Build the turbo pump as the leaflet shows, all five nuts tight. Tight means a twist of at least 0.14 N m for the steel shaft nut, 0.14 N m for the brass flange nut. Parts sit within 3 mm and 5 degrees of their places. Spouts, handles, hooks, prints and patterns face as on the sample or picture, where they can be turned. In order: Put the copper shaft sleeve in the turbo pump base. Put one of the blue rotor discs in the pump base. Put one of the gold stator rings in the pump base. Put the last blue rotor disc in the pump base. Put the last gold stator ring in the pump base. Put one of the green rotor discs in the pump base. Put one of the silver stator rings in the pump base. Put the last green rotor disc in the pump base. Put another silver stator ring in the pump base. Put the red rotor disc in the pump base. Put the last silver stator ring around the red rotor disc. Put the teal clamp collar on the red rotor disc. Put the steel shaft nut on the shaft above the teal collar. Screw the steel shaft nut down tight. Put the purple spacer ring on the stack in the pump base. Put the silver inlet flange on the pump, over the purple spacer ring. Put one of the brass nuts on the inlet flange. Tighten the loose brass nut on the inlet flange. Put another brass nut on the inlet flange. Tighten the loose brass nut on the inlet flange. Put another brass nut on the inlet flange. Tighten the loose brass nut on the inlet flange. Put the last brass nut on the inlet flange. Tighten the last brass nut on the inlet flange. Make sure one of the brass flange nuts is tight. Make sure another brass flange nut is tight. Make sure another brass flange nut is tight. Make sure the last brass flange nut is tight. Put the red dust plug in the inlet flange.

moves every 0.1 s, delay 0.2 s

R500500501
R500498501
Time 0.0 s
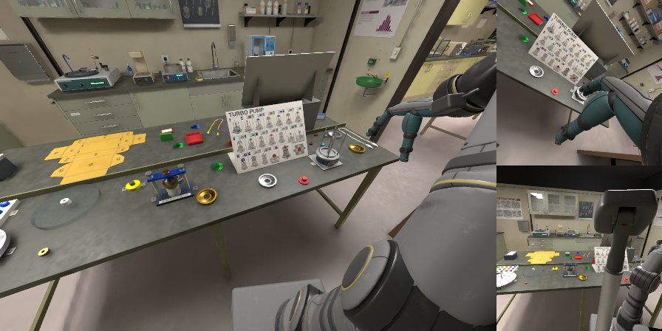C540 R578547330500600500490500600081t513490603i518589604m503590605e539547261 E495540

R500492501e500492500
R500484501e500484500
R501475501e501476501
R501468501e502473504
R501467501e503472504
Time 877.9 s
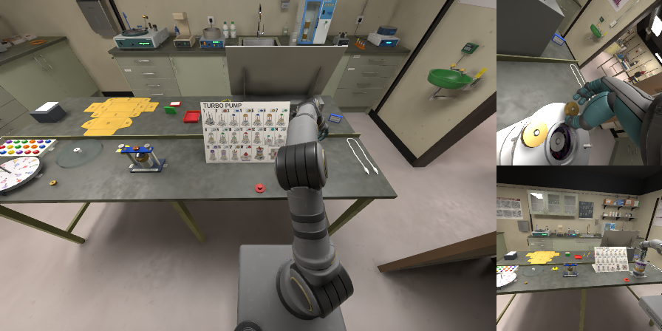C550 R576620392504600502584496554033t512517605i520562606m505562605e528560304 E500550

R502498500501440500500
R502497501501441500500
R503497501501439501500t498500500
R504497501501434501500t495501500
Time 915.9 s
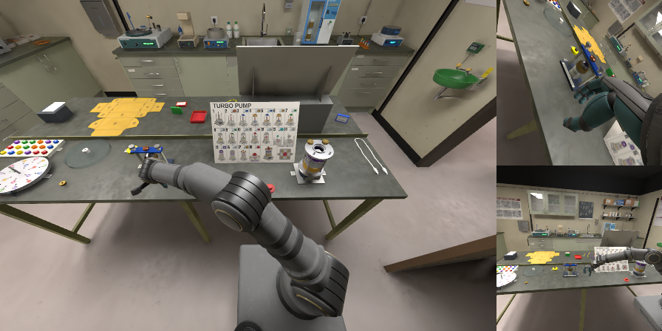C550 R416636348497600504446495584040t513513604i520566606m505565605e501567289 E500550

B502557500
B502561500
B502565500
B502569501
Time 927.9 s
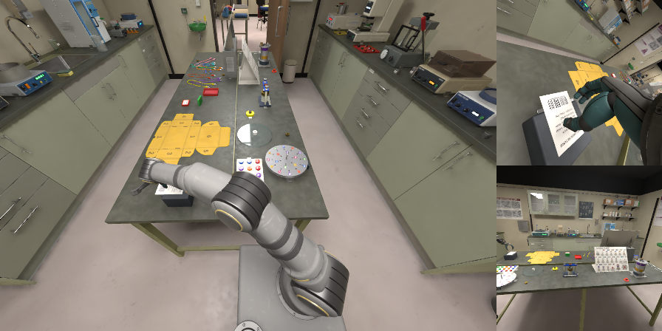C550 R416636348497600504446495584040t513513604i520566606m505565605e502567289 E500550

B500569499
B500572500
B500575500
B500577500
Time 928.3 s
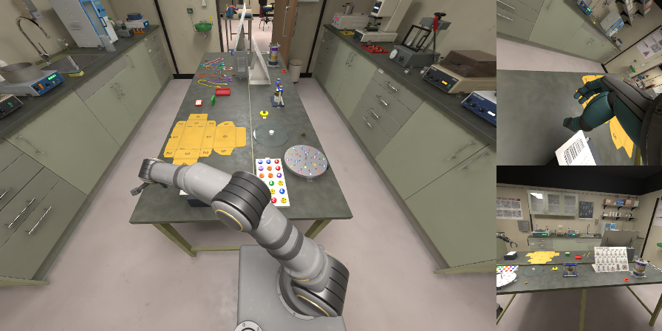C550 R417636348497600504446495584040t513513604i520566606m505565605e503566289 E500550

B500579499
B500579499
B500580499
B500579500
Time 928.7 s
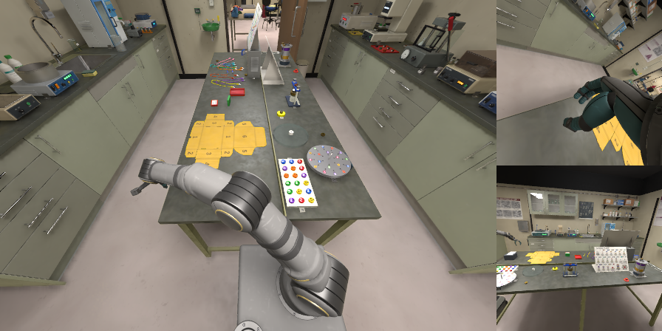C550 R417636348497600504446495584040t513513604i520566606m505565605e504567289 E500550

B500578500
B500576500
B500573500
B500570500
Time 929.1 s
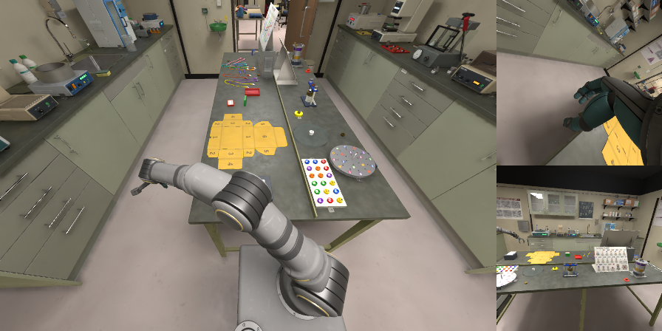C550 R417636348497600504446495584040t513513604i520566606m505565605e504566289 E500550

B500567500
B500564499
B500559499
B500554500
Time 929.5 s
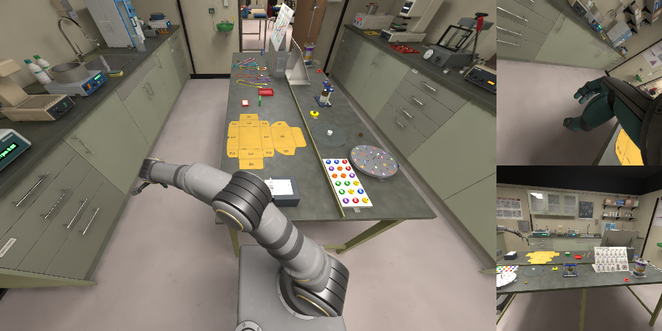C550 R417636348497600504446495584040t513513604i520566606m505565605e503566289 E500550

B500548500
B500542500
B500536500
B500530500
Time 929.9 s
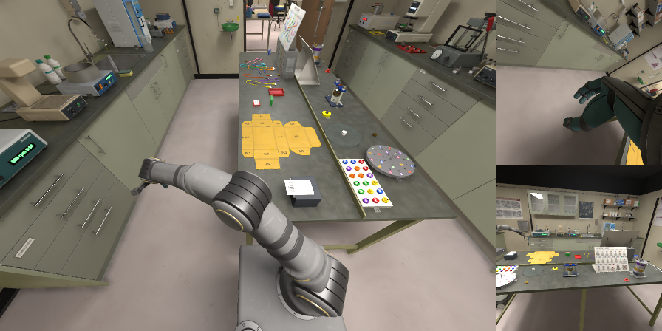C550 R417636348497600504446495584040t513513604i520566606m505565605e502566289 E500550

B500523500
B500516500
B500509500
B500504498
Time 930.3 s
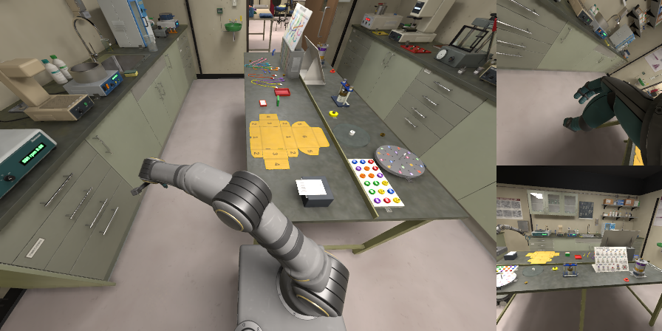C550 R417636348498600504446495584040t513513604i520566606m505565605e501566289 E500550

B500505494
B500509488
B500516481
B500522473
